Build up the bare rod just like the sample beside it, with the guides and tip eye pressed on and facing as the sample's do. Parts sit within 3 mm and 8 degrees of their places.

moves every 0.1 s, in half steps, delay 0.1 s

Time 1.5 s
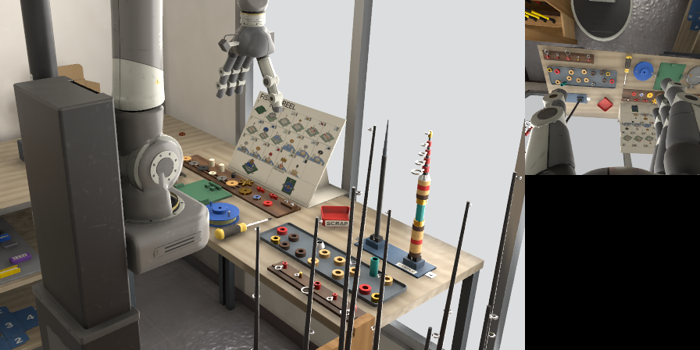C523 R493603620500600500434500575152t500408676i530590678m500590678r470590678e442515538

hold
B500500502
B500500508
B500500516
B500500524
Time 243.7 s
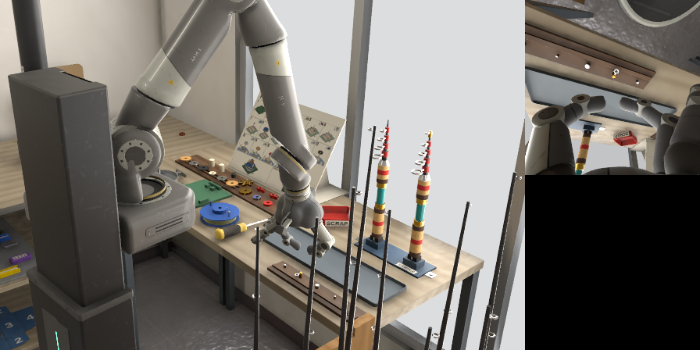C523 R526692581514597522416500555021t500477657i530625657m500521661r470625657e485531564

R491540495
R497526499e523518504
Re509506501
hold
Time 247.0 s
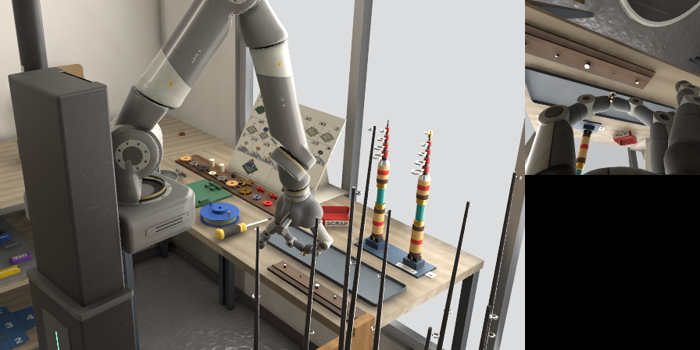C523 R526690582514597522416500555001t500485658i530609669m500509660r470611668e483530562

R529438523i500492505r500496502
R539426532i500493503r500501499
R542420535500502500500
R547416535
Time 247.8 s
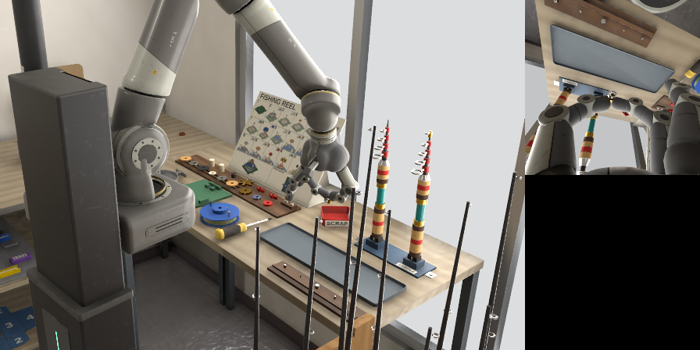C523 R542657594514597522417500555001t500485658i530595676m500509660r470602674e462521571

R547416535
R547416537
R546416538
R545416536
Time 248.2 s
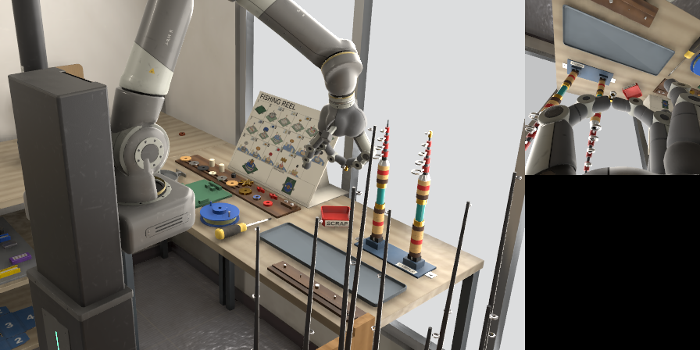C523 R553638602514597522417500556001t500485658i530595676m500509660r470602674e459521572

R546416538
R548422539
R552434543
R558452546
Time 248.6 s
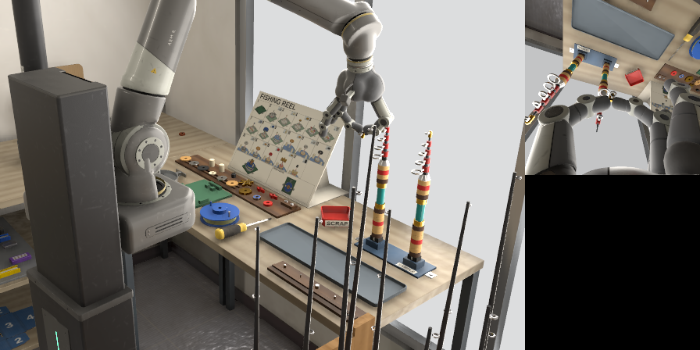C523 R563620610514597521417500556001t500485658i530595676m500509660r470602674e462522574

R561472549e550528527
R556488546
R545498536
R530502525
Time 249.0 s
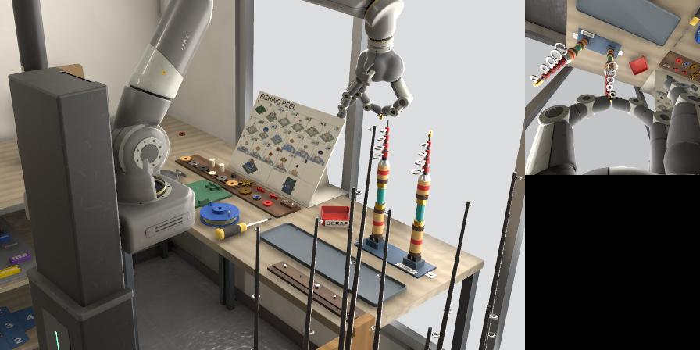C523 R575612620514597521417500555001t500485658i530595676m500509660r470602674e472528581

R513502512
hold
hold
hold
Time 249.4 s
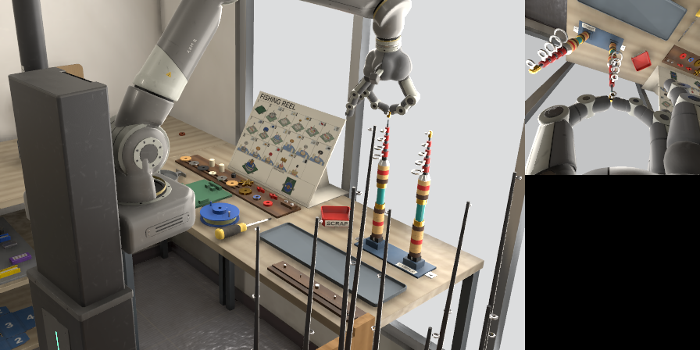C523 R580613623514597521417500556001t500485658i530595676m500509660r470602674e476531583

R498500501498504496500
R498500501494506492500
R499498503494508490500
R499498503494510490500
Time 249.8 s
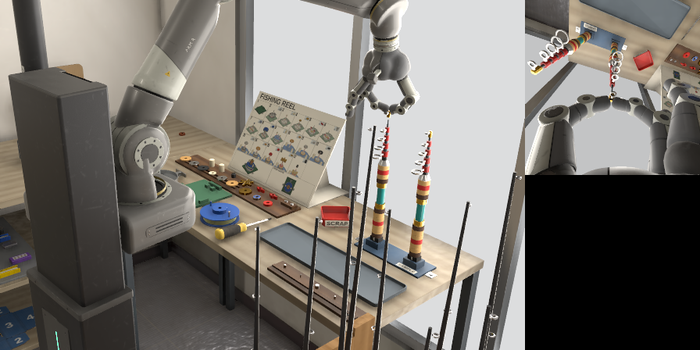C523 R579613623517597520418503557001t500485658i530595676m500509660r470602674e473530583

R500498500492508490500
R500498500493506492500
hold
hold
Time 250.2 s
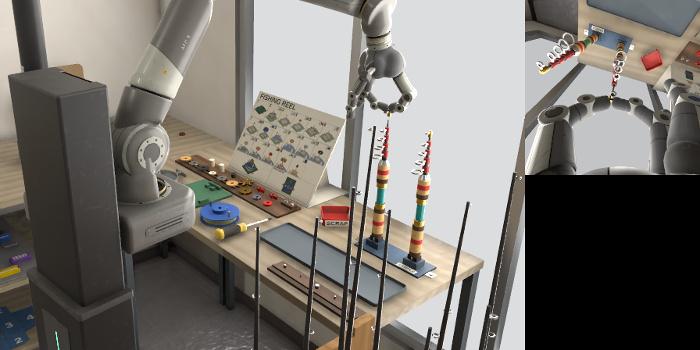C523 R579612624525596513422512562001t500485658i530595676m500509660r470602674e469528585

R500500500
hold
hold
hold
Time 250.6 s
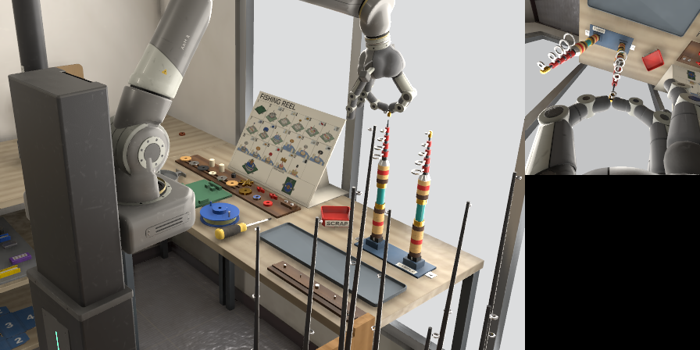C523 R579612624525596513423512562001t500485658i530595676m500509660r470602674e469528585

R499506498
R499512498
R500514500
R501512502499498498500
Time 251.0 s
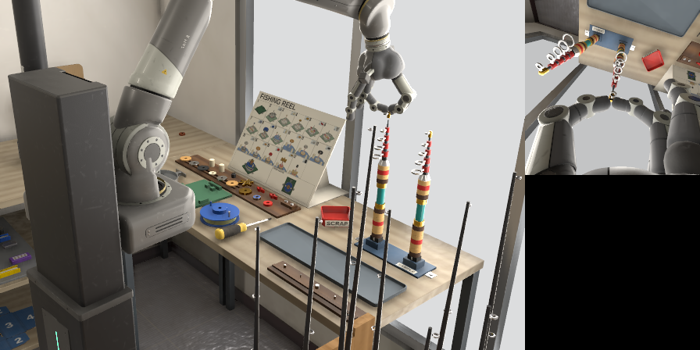C523 R579613623525596513423512562001t500485658i530595676m500509660r470602674e469528586

R500508500
R499502498500500500500
hold
R500500500
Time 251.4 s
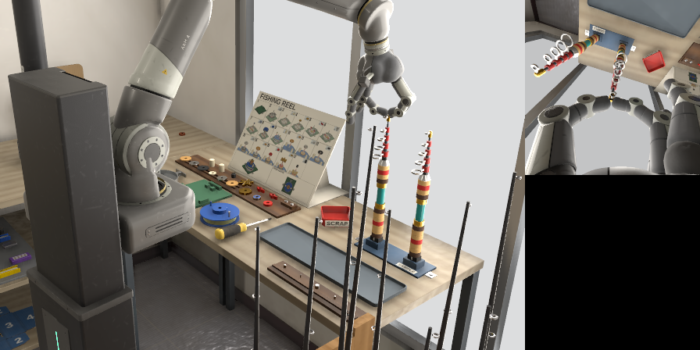C523 R579615624526596513422513561001t500485658i530595676m500509660r470602674e469529586

hold
hold
R500508500
R502514499
R500512500
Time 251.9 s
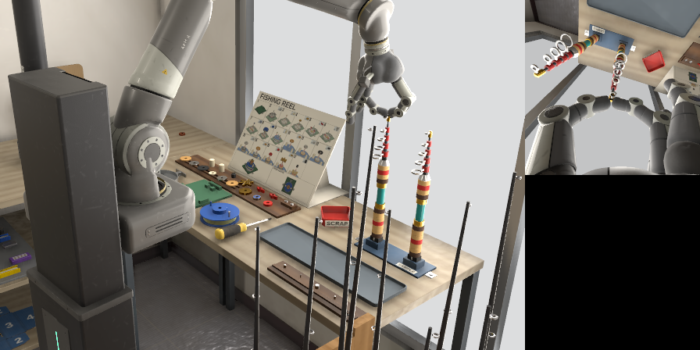C523 R579615624526596513422513562001t500485658i530595676m500509660r470602674e469529586

hold
Rt500507496m500492496
hold
Rt500508495i500502499m500489495r500507496
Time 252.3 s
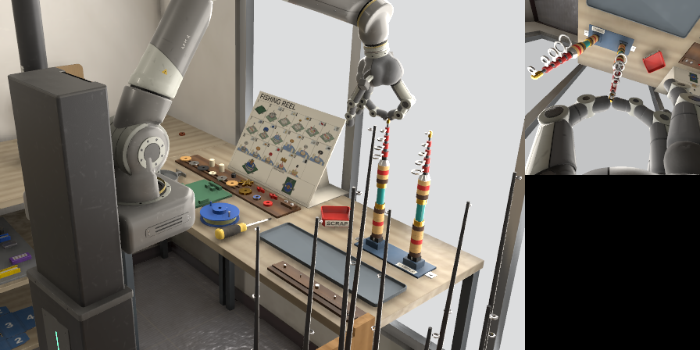C523 R579617623526596513422513562001t500484658i530595676m500509660r470602674e469529586

R500504500498504501500t500514491i500505498m500482489r500508495
R500506500498506501500t500518488i500503499m500475483
R499512503500504500500i500501500r500504497
R500518500t500519487i500498501m500474482
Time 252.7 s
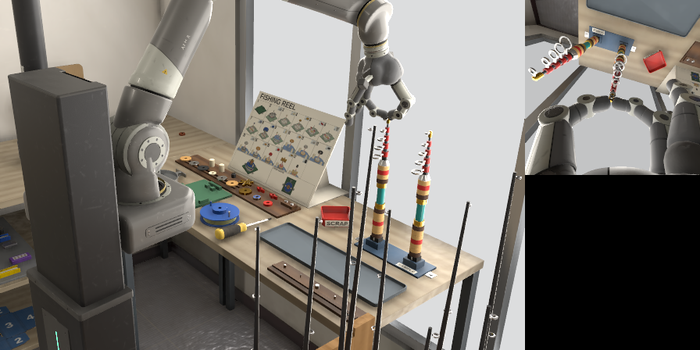C523 R579617624526596511424513564001t500485658i530598675m500509660r470609670e469529587

R500524500i500497501r500499500
R501528502r500496502
R502534504t500518489m500473482r500494503
R502536504r500493504
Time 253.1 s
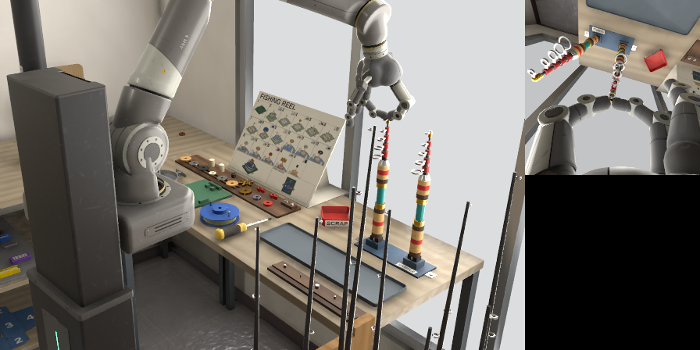C523 R579618624527595512424514564001t500484658i530595676m500509659r470606671e469529587

R501534502r500493503
Rr500494503
R500524500
R500514500m500474484r500496502
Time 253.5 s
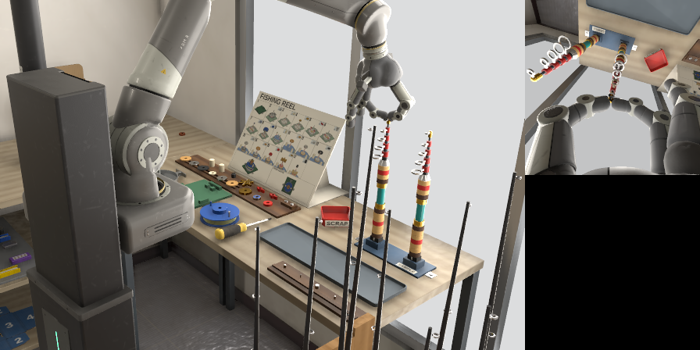C523 R579618624528595512424514564001t500484658i530595676m500509658r470598675e469529587

R500504500499500503500
R500496500
R500494500
R500492500
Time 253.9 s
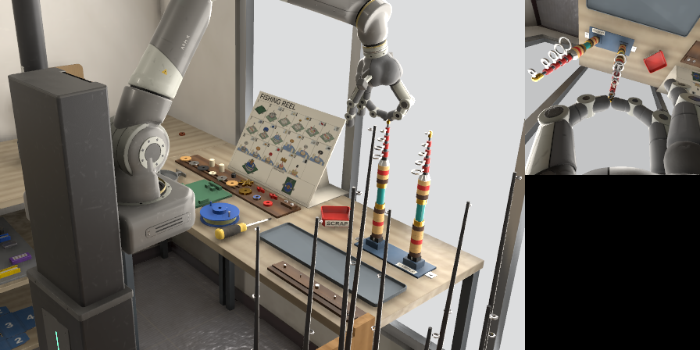C523 R579617623526596511424514564001t500484659i530595676m500508660r470596676e469529587

Rt500519486m500475481r500499500
hold
R500498500
hold
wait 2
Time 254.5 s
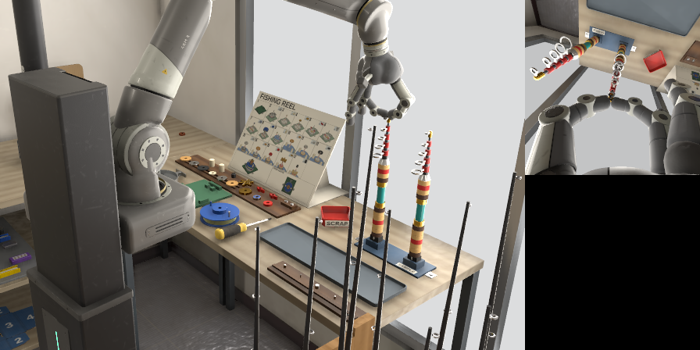C523 R579616623526596511424513564000t500484660i530595676m500508660r470594676e469529587

R500502500
R500506500
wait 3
Rt500510493m500486491
Rt500500501m500499500
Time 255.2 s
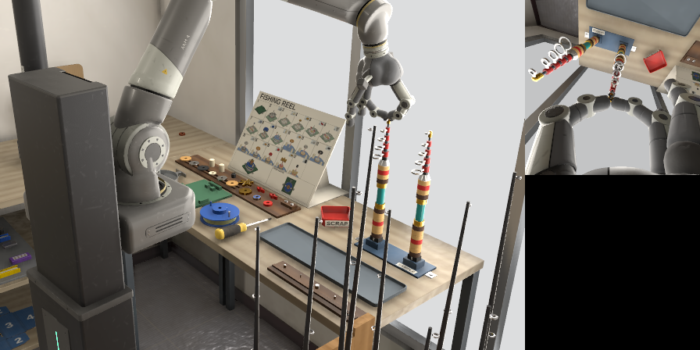C523 R579617623526596511424513564000t500484660i530595676m500508660r470594676e469529587

Rt500498500m500501500
Rt500497500m500503500
Rt500495500m500505500
Rt500493499i500508496m500510500r500509496
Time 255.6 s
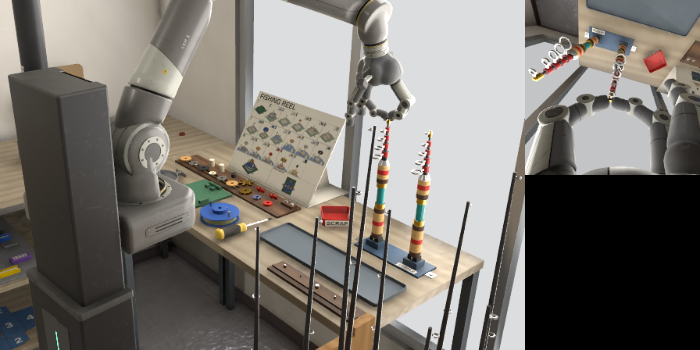C523 R579617623526596511424513564003t500482660i530595676m500509660r470594676e469529587

Rt500486500i500519490m500517500r500519490
Rt500481500i500520489m500523500r500520489
Rt500481507i500519487m500526513r500517489
Rt500481515i500513490m500518515r500513490
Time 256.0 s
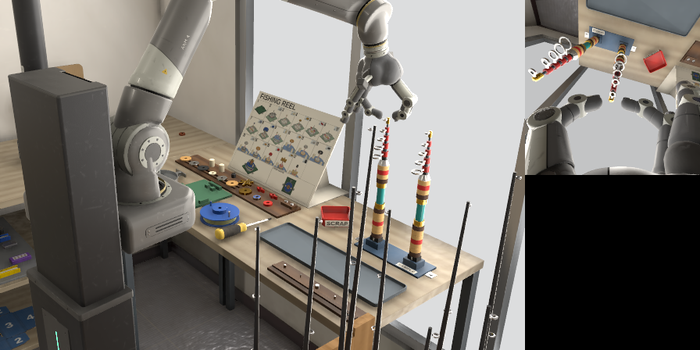C523 R579617623526596511424513564036t500468660i530613667m500528660r470612667e469529587

Rm500513514r500510492
Rt500493509i500505495r500507494
Rt500498503i500503498m500503503
Rm500501501
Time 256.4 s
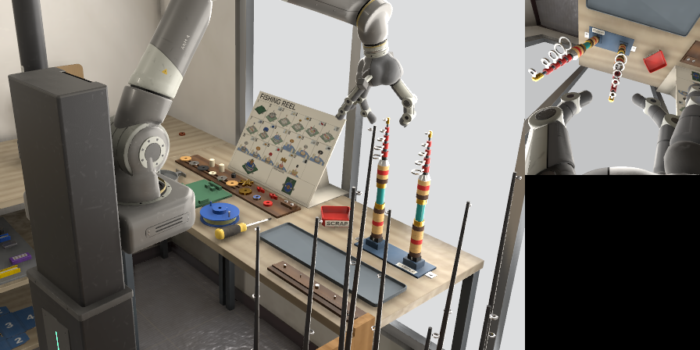C523 R579617623526596511424513564069t500453674i530623658m500545676r470624658e469529587

Rr500502498
Rt500501499
hold
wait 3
R496492495
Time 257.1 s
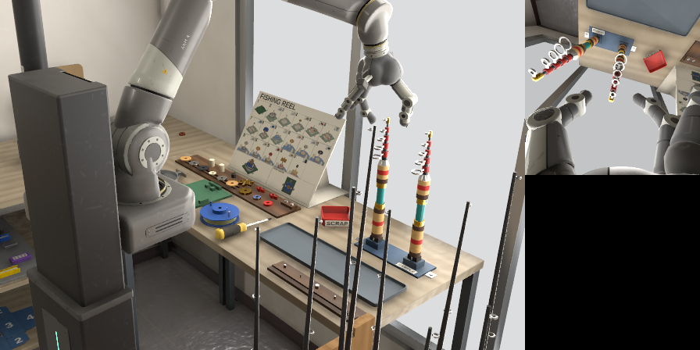C523 R579617623526596511424513564070t500453675i530625657m500546677r470622659e469529587

R488476487
R475468471
R458474450
R441484440504500500500
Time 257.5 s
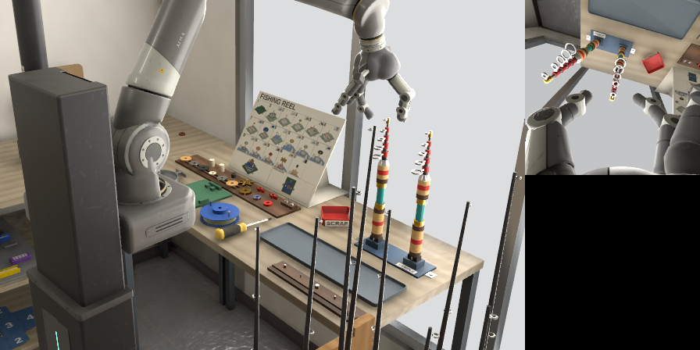C523 R577613620527596511424513564070t500453675i530625657m500546677r470622659e466526584

R432488444509502501500
R425490449512502502500
R420492453513502501500
R417492456515502500500
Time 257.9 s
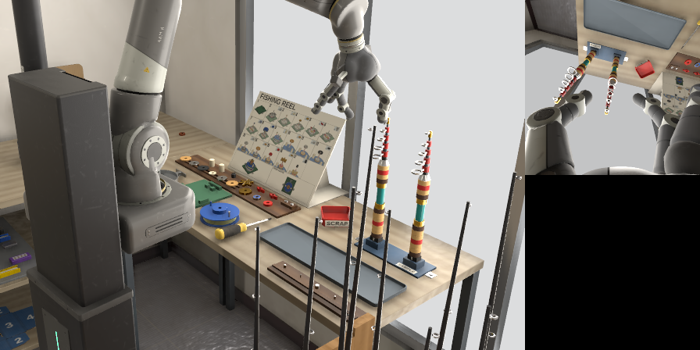C523 R560610607527595518425509566070t500453675i530625657m500546677r470622659e452518570

R418492458516504502500
R431492463514504503500
R448496474512502502500
R470498484
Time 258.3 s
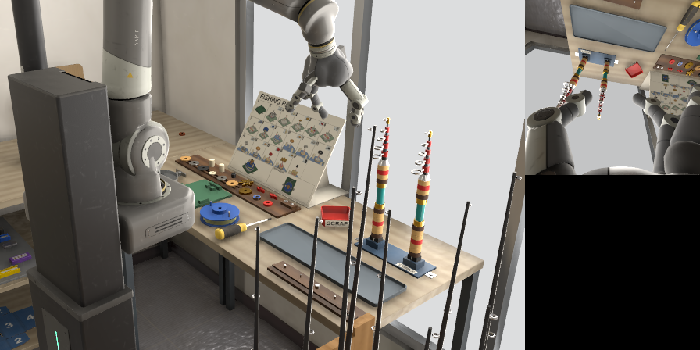C523 R543608599528592528427501568070t500453675i530625657m500546677r470622659e437514550

R489500494
R500500500
hold
hold
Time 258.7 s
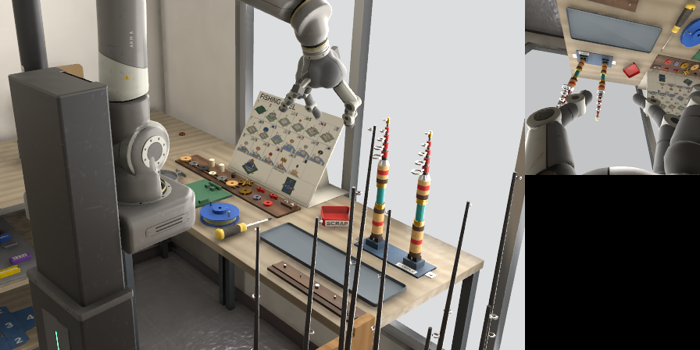C523 R541608598528591530427500568070t500453675i530625657m500546677r470622659e433515545

hold
hold
hold
hold
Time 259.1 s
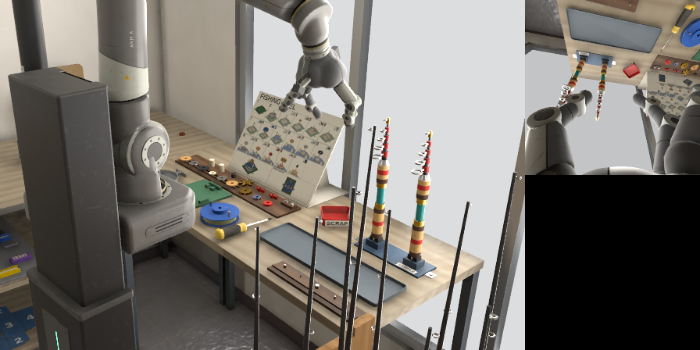C523 R541608598528591530427500568070t500453675i530625657m500546677r470622659e433515545

hold
hold
hold
hold
